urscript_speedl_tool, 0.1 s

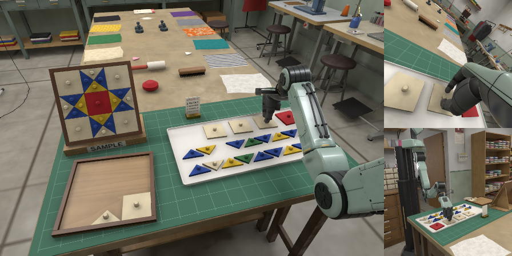R 295 547 753, 0 100 0, 8 0 100, 8, tips 20 36 148, 21 75 150, 8 52 89, -13 49 80. Base. Camera 583, 0 63 78, 100 0 0

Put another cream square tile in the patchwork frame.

speedl(in_tool([0.002, 0.003, 0.016, 0.00, 0.00, 0.00]), a=5)
rq_move(246)
set_thumb([0.000, 0.000, 0.000])
set_index([0.001, -0.025, 0.001])
set_middle([0.000, 0.000, 0.000])
set_ring([0.000, 0.000, 0.000])
set_base([0.000, 0.000, 0.00])
